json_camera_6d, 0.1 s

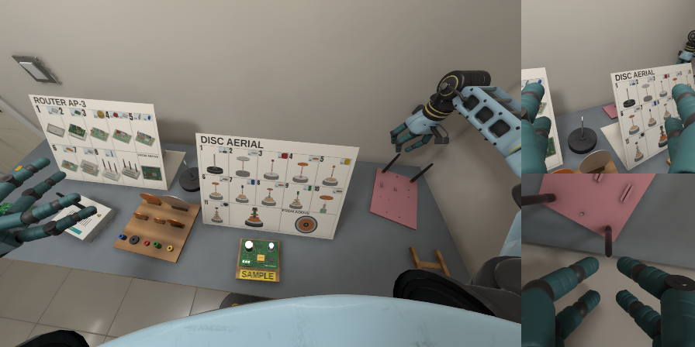R 480 -98 640, -1 51 86, -100 5 -4, 15, tips 19 -16 131, 19 16 131, -19 15 131, -19 -16 131. L -340 24 323, 59 -61 52, 80 44 -40, 112, tips 19 66 131, 19 -66 131, -19 -66 131, -19 66 131. Base. Camera 1458, 0 -58 -81
{"right": {"position": [0.480, -0.098, 0.640], "rotation": [0.060, 0.860, -0.506, -0.998, 0.048, -0.037], "gripper": 0.015, "thumb": [0.019, -0.016, 0.131], "index": [0.019, 0.016, 0.131], "middle": [-0.019, 0.015, 0.131], "ring": [-0.019, -0.016, 0.131]}, "left": {"position": [-0.340, 0.024, 0.323], "rotation": [-0.012, -0.658, -0.753, 0.804, 0.442, -0.398], "gripper": 0.112, "thumb": [0.019, 0.066, 0.131], "index": [0.019, -0.066, 0.131], "middle": [-0.019, -0.066, 0.131], "ring": [-0.019, 0.066, 0.131]}, "base": [0.000, 0.000, 0.000]}

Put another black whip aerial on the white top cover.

{"right": {"position": [0.478, -0.090, 0.652], "rotation": [0.060, 0.860, -0.506, -0.998, 0.048, -0.038], "gripper": 0.015, "thumb": [0.019, -0.016, 0.131], "index": [0.019, 0.016, 0.131], "middle": [-0.019, 0.016, 0.131], "ring": [-0.019, -0.016, 0.131]}, "left": {"position": [-0.340, 0.024, 0.323], "rotation": [-0.013, -0.657, -0.753, 0.804, 0.442, -0.399], "gripper": 0.112, "thumb": [0.019, 0.066, 0.131], "index": [0.019, -0.066, 0.131], "middle": [-0.019, -0.066, 0.131], "ring": [-0.019, 0.066, 0.131]}, "base": [0.000, 0.000, 0.000]}
